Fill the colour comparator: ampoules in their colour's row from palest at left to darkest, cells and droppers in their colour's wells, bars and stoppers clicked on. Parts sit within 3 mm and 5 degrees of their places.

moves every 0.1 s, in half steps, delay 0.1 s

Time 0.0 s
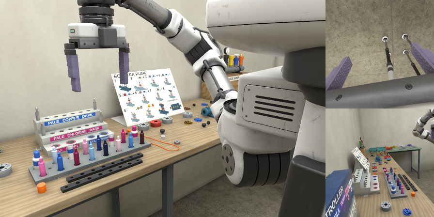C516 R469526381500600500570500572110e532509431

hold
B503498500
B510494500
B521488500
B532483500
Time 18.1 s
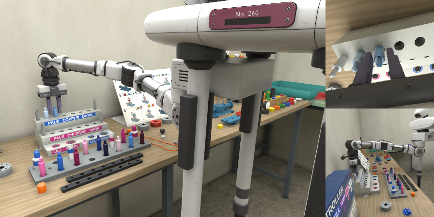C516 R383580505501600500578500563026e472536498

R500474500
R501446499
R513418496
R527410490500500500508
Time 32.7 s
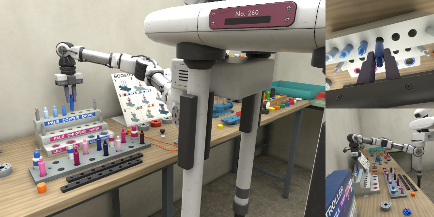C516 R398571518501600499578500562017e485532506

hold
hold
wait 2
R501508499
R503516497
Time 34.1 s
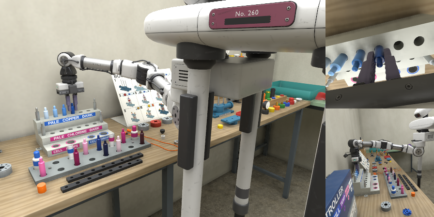C516 R398580517500600500578500562017e486536508

R500500500500500500510
R500500500500500500509
hold
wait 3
R500486500
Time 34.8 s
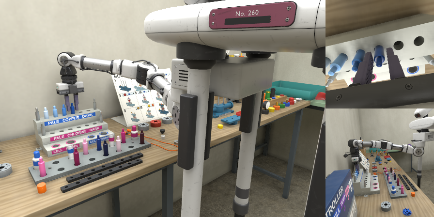C516 R398580517500600500578500562026e486536508

R500460500
R509434489500500500508
R524422470
R543442452
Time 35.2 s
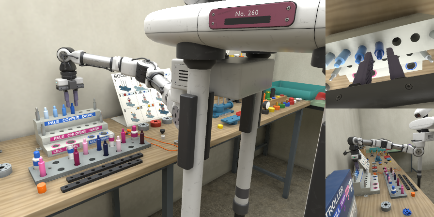C516 R399571516500600500578500562026e487531507

R558482434
R568522424
R570540420e569504525
R570544420
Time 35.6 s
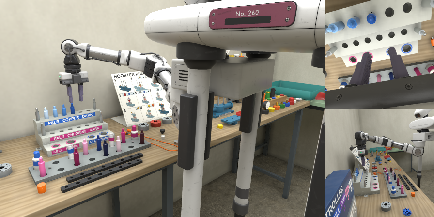C516 R411569503500600500578500562034e500529511

R570544420
R570544420
R567546420
R567546420
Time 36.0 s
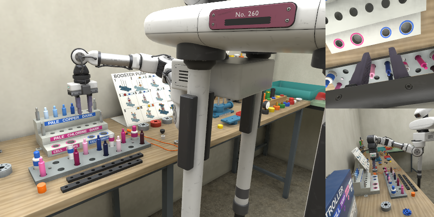C516 R424577487500600501578500562034e511531514

R567544423
R560538433
R546530447
R529518466
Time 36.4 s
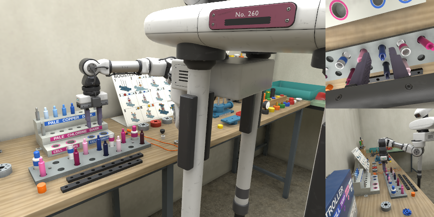C516 R437585473500600501578500562034e516532515

R514508483
R504502496
hold
hold
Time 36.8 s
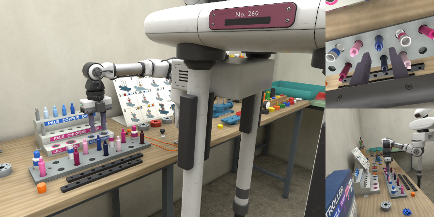C516 R439587469500600500578500562034e517533516

R500518500499498499500
R499536499
R499550499
R499548501
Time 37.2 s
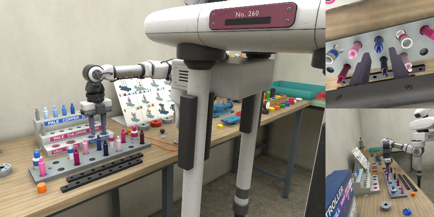C516 R439592469501600499578500563034e516536516

R500544500
R500534500
R500520500
hold
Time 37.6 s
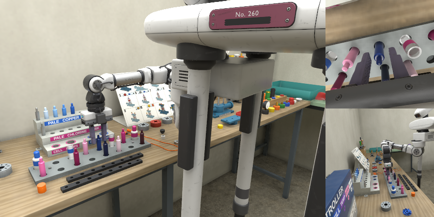C516 R439600469501600500578500563034e516539517

hold
R500500500500500500480
hold
hold
hold
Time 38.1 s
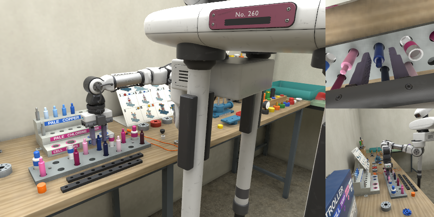C516 R439600470501600500578500563025e516539517

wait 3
R500500500500500500496
hold
hold
R500472500
R499442501
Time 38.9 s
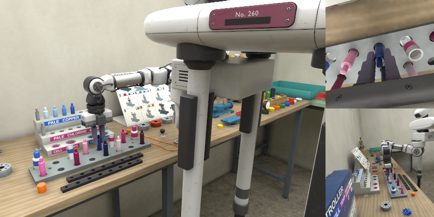C516 R439599470501600499578500563017e516538517

R493414510
R486404523
R470414546500500500500
R457434568
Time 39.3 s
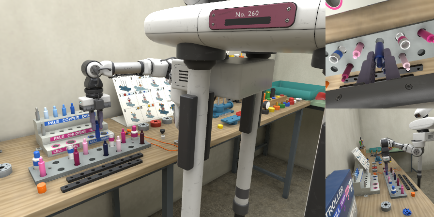C516 R436581474501600499578500563017e516531515

R446458584
R441472592
R440482596
R440484596
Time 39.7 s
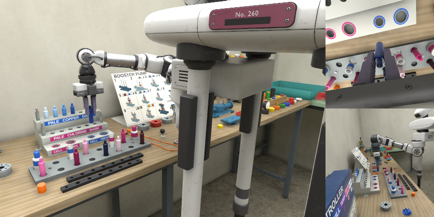C516 R425574492501600499578500563017e511531514

R439486597
R439486597
R439486594
R441488592
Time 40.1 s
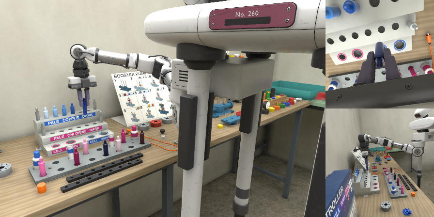C516 R413571511501600498578500563017e501531512

R449496579504500501500
R460506562
R479512535
R491512514
